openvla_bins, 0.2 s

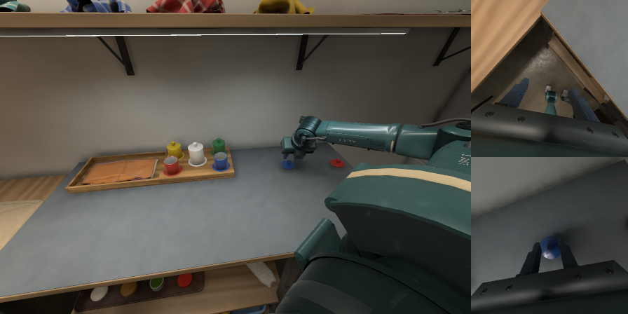R 222 -6 738, 1 37 93, 100 -2 0, 34. L -437 257 237, -9 74 67, 74 -39 54, 80. Base. Head -42 36. Camera 485, 0 -81 -59

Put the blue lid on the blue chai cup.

127 133 133 128 128 128 71 128 128 128 128 128 128 184 128 128 128 128 128
